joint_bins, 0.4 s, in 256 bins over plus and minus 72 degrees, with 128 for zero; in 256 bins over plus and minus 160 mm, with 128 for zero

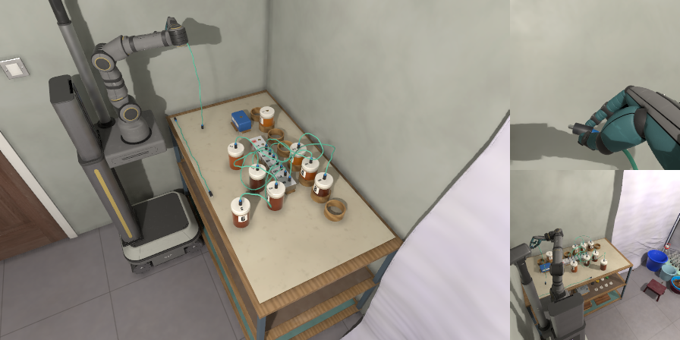R joints -7 -11 -27 92 -105 -106 122, 321 82 574, -20 70 -69, 43 69 58, 2, tips 14 30 105, 14 50 107, 5 38 52. Torso joints 567. Base. Camera 58 -1353 1187, 30 61 -73, 90 -43 0

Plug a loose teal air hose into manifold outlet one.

128 128 128 128 128 128 128 0 128 128 128 128 128 128 128 128 128 128 128 128 128
